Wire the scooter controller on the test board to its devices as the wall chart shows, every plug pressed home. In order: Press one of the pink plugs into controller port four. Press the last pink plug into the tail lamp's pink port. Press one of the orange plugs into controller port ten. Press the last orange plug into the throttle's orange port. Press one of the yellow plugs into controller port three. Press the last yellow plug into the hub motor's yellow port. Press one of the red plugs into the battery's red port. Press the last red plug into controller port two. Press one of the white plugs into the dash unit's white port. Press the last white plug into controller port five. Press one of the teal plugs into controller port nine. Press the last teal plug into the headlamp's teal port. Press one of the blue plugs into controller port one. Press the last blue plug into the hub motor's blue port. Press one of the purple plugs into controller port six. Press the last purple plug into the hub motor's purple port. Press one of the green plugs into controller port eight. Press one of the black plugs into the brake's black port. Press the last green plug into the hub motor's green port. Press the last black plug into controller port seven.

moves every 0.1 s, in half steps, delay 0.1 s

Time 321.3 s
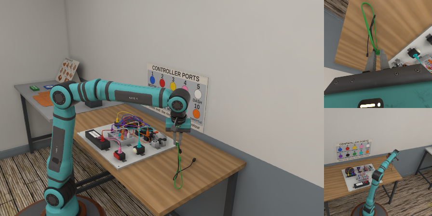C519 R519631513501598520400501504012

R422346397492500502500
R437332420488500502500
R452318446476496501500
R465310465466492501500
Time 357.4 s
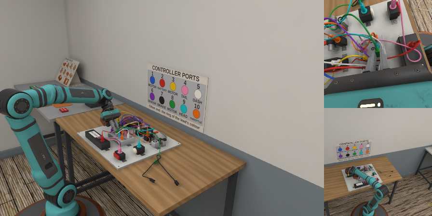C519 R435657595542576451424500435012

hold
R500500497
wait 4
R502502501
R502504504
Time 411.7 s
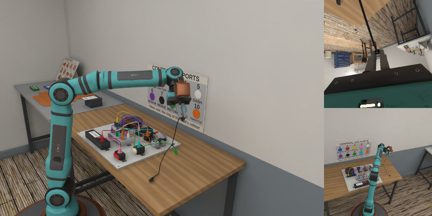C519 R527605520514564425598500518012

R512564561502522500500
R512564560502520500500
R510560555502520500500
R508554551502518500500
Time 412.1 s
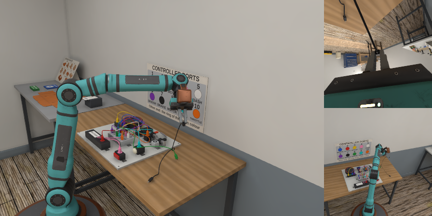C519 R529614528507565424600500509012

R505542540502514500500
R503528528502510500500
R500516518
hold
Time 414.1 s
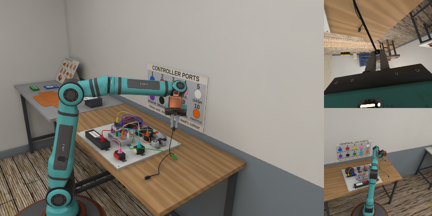C519 R513626538487565426598499482012

R370560487500544502500
R380574471500544502500
R389586455501544502500
R398596445501544502500
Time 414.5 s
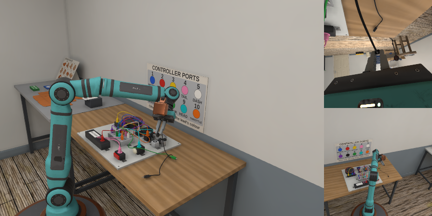C519 R496634536473565429593500464012

R403602439502544499500
R409606438502544499500
R421608441500540500500
R432604446500536500500
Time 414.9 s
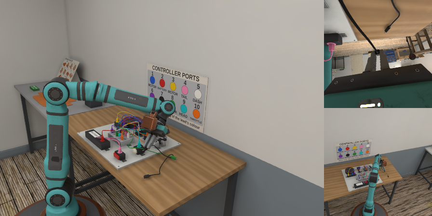C519 R482650527458566438583500444012

R448596459500530500500
R462586469500522500500
R476574481500514500500
R485562489
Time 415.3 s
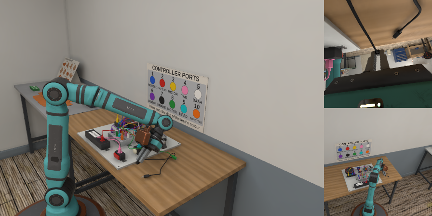C519 R474665520448565445573500432012

R493546496
R496534499
R499522499
R497514500
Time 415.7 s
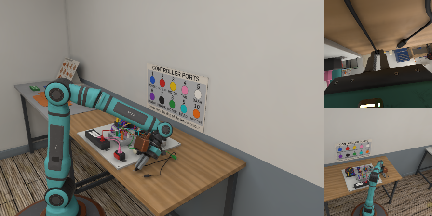C519 R473672520447565446571500430012

hold
R497502500
hold
hold
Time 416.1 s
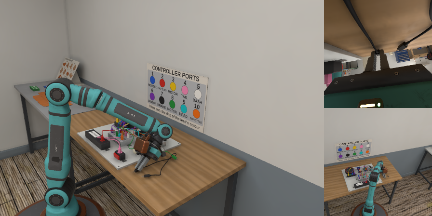C519 R473674520447565446571500430012

R497498500500500500530
hold
hold
hold
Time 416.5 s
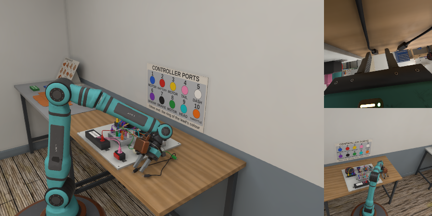C519 R473674520447565446571500430042

hold
R501494501
R506488506
R514478514
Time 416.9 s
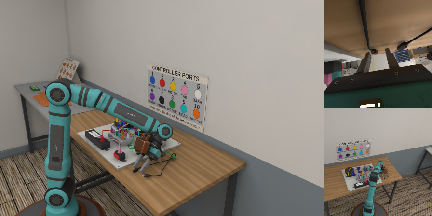C519 R474674520447565446571500430042

R521468524
R527462530
R528460531
R522466526
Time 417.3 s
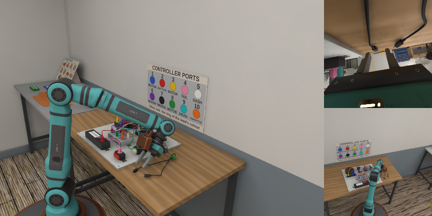C519 R477670523447565446572500430042

R517474520
R508484511
hold
hold
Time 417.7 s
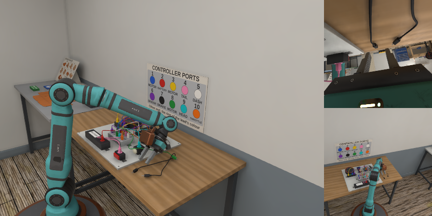C519 R480666526447565446572500430042

hold
hold
R503494494501500499477
R506488489501498499500
R513484482506488494500
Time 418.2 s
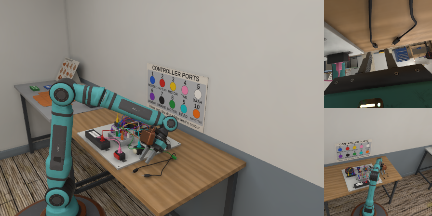C519 R480666526447565446572500430025

R519482476510476490500
R520482475519458485500
R520486477528444480500
R518490481536428478500
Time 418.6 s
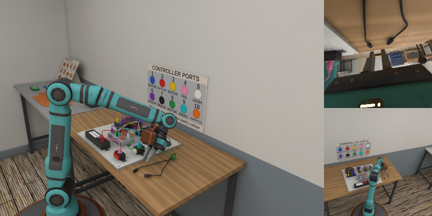C519 R484663522460573444582501443019

R514494485544418479500
R513494490547412482500
R512496493550410485500
R510496493552410491500
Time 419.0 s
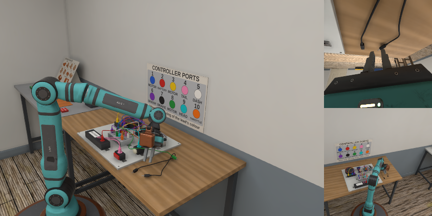C519 R486663520486586451597502477019

R509496494552410497500
R508496494550410503500
R508496494550412509500
R507496495546414514500
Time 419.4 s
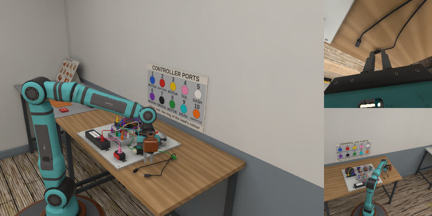C519 R487663519504597474597502524019

R506496494545416518500
R505496493542418525500
R504496493538418526500
R503498492534420532500
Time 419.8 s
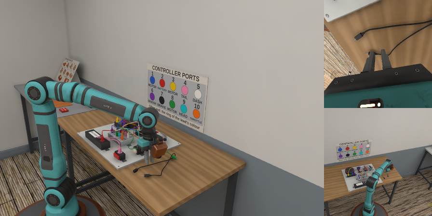C519 R489663519500600498578501563019

R504496493530420535500
R503496492526420541500
R503496490522418544500
R503496489518416547500
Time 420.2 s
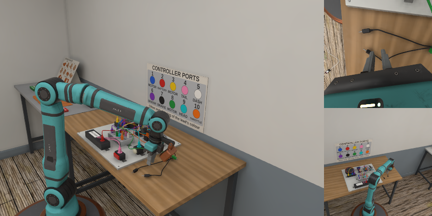C519 R490663518479597509545501589019

R502496488513416549500
R504498486506420548500
R507500484502428544500
R511502481499442534500
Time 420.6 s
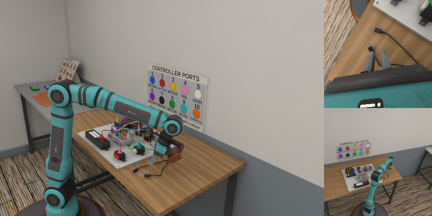C519 R490663516454589501503501600019

R514506478499458526500
R514508477498474516500
R514508478
R511506484
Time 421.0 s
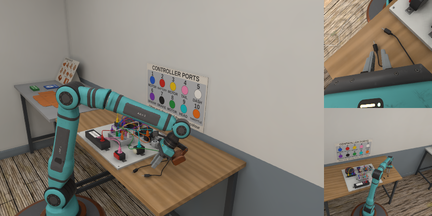C519 R493664513443581489480500598019

R506504489
R503502495
hold
hold
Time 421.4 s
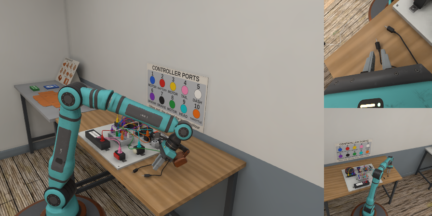C519 R494665511442581487479500598019

hold
R490502498502498492508
R482508498504494482500
R472518496507490469500
R466526494509488459500
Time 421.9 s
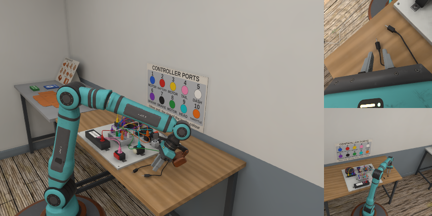C519 R493666511448585488476500597027

R468534494509490461500
R475536493508492471500
R482530497505494481500
R488522497
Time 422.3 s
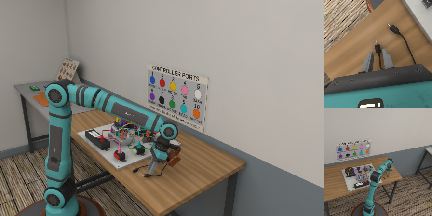C519 R489671510463592489472500596027

R492512498
hold
hold
hold
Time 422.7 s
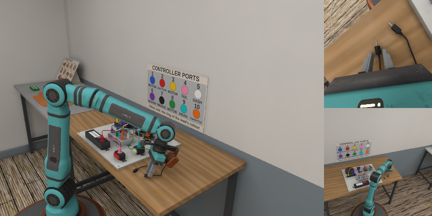C519 R488674510466593489471500596027

hold
R498498501500500500473
hold
hold
hold
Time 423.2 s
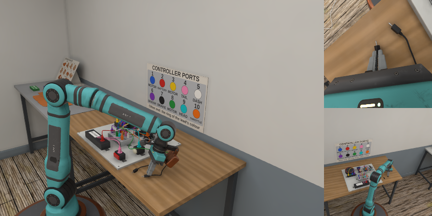C519 R488673510466593489471500596000

R494506498
hold
hold
hold
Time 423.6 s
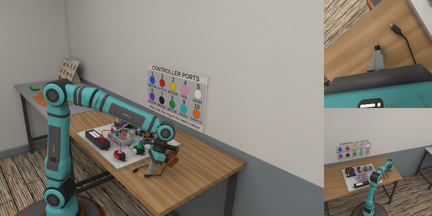C519 R488673509466593489471500596000

hold
R498504501500500500527
hold
hold
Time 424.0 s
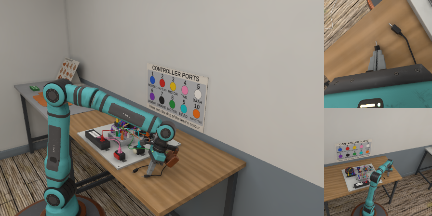C519 R488674510466593489471500596023

R496498499
R498494499
R500488500
R506478502
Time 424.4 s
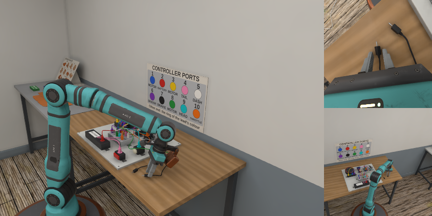C519 R488674510466593489471500596027

R510464503
R515452505
R517444505
R515448507
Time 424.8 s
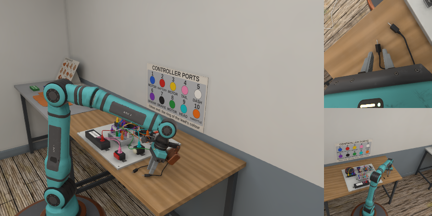C519 R490669510466593489471500596027

R511456505
R507470504
hold
hold
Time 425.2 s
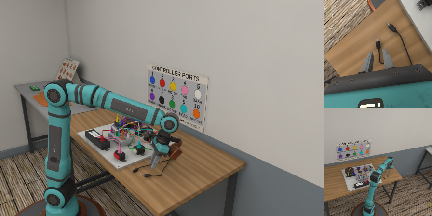C519 R492663511466593489471500596027

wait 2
R496504499498502506500
R496512499498504514500
R494526498494508527500
R492538498491510537500
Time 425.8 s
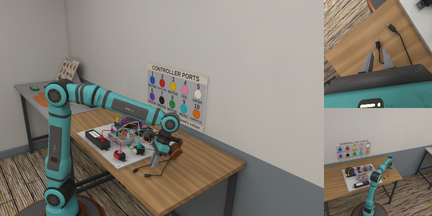C519 R492663511464592489472500596027

R487546496489510538500
R482546497491510533500
R479540495
R476534496
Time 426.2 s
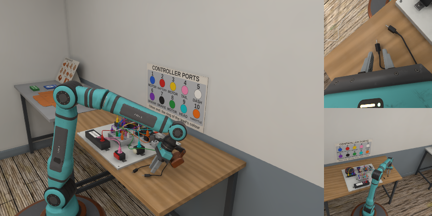C519 R491670510445583487477500597027

R481524496
R484516496
hold
hold
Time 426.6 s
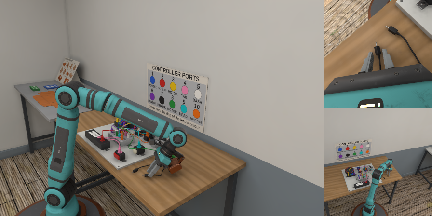C519 R488674510443581487478500598027

R496500499
hold
hold
R498498500500500500473
hold
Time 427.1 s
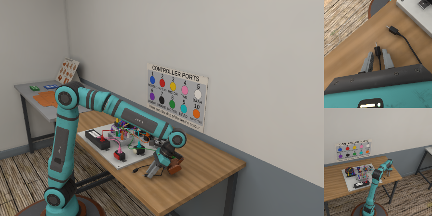C519 R488675510443581487478500598027

hold
hold
hold
hold
R496496501500500500510
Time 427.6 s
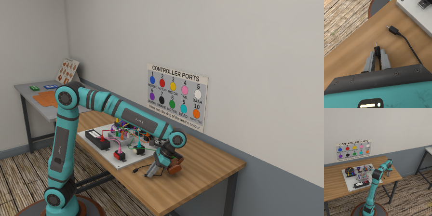C519 R488675510443581487478500598017

hold
hold
R498498500
R500496500
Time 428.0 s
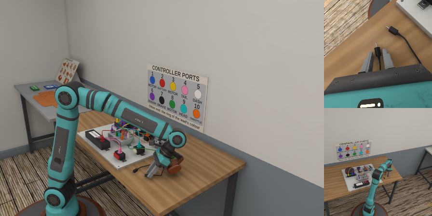C519 R488675510443581487478500598027

R504490501
R510480502
R520468504
R525458506
R531452507
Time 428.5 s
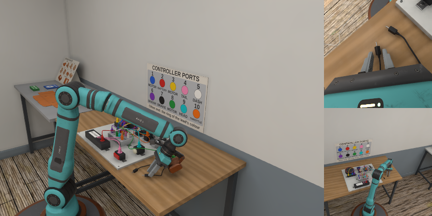C519 R489673510443581487478500598027

R527454506
R523462505
R513474505
hold
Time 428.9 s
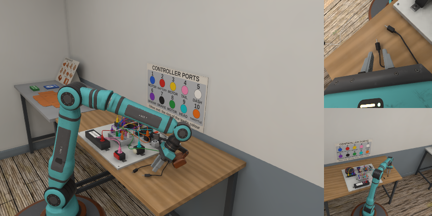C519 R494666511443581487478500598027

hold
hold
R498496500
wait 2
R494494499501500496500
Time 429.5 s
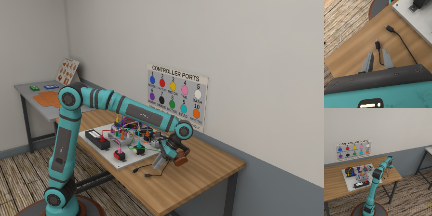C519 R495665511443581487478500598027

R488488497502500492500
R480482496504500482500
R475480494506502473500
R469482493509502459500
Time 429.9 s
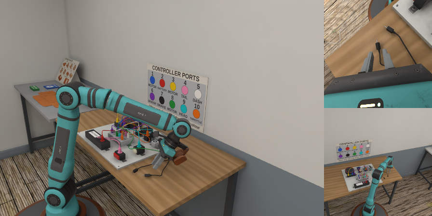C519 R493663511448585488478500598027

R467484493512502447500
R466492495513502439500
R472498496514502437500
R478506495511502441500
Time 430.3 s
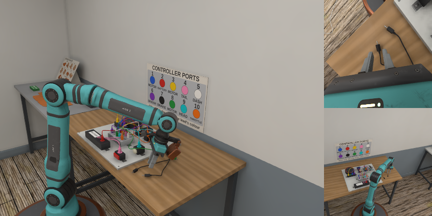C519 R488662510473596495479499598027

R484508497509502449500
R488508498506502460500
R492504498506500473500
R494502499504500482500
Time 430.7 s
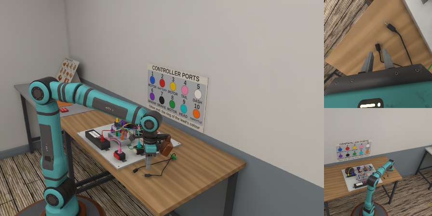C519 R487663510495600499480500598027

hold
hold
hold
hold
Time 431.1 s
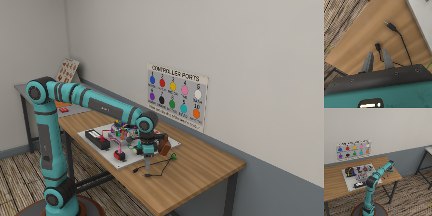C519 R486664510500600500480500598027

R498508500500500500495
R498520500
R498538500
R498550502
R498554502
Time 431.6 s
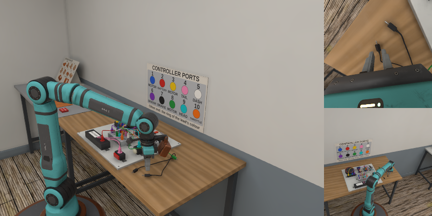C519 R486666510500600500480500598022

R498548500
R498538500
R498524500
R498512500
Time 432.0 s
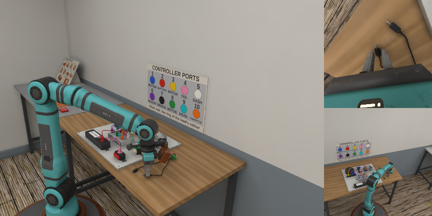C519 R486674510500600500480500598022

hold
hold
hold
hold
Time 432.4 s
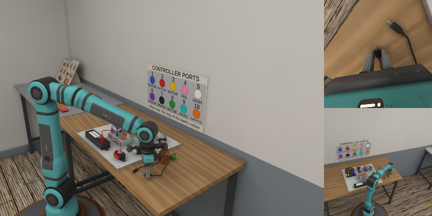C519 R487676510500600500480500598022

R496498499500500500478
hold
hold
hold
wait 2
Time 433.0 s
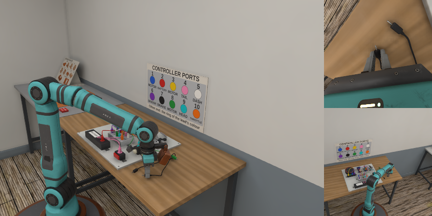C519 R486676510500600500480500598017

R498490502
R498480500
R501464494500492500500
R503454484500482500500
R510454471500468500500
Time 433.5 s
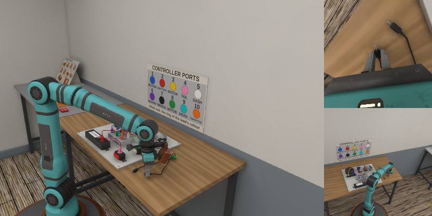C519 R486673509500600500478500598017

R513462462500456500500
R514486456500452500500
R512508458500454500500
R508526471500466500500
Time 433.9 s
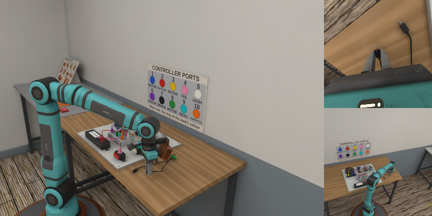C519 R489668504500600500458500591017

R504536482
R502534492
R498530496
R498520499
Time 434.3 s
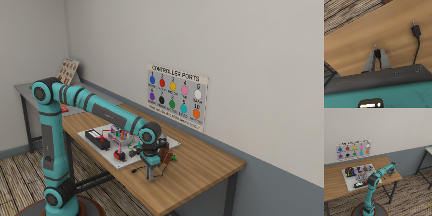C519 R490674501499600500448500585017

R498512499
R498506499
hold
hold
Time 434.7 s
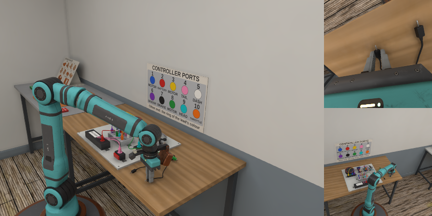C519 R490676501500600500448500585017

R497500501500500500525
hold
hold
hold
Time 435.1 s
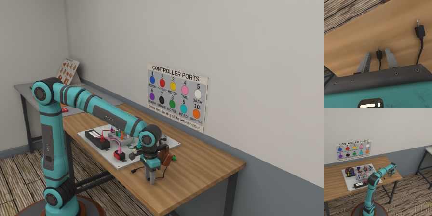C519 R490676501500600500448500585042

hold
R497492498
R498482499
R498468499
